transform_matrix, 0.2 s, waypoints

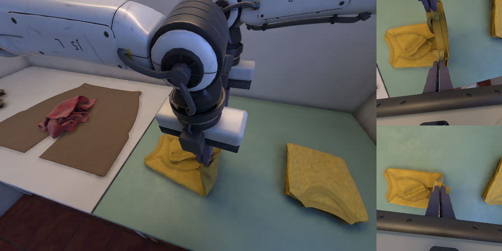R 479 -71 964, -5 -7 -100, -32 -94 8, 4. L 342 -23 964, 18 -12 -98, -33 -94 6, 4. Base. Head 3 45. Camera 151 4 1261, 70 4 -71, 5 -100 0
right matrix: 0.946 -0.320 -0.047 0.479 -0.322 -0.944 -0.072 -0.071 -0.021 0.083 -0.996 0.964; gripper: 0.004
left matrix: 0.927 -0.331 0.178 0.342 -0.313 -0.942 -0.122 -0.023 0.209 0.058 -0.976 0.964; gripper: 0.004
base: 0.000 0.000 0.000
head: 0.052 0.787

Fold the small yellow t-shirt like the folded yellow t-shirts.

right matrix: 0.938 -0.344 -0.050 0.478 -0.347 -0.935 -0.076 -0.084 -0.020 0.089 -0.996 0.965; gripper: 0.000
left matrix: 0.918 -0.355 0.175 0.341 -0.337 -0.933 -0.127 -0.032 0.208 0.058 -0.976 0.964; gripper: 0.006
base: 0.000 0.000 0.023
head: 0.053 0.788
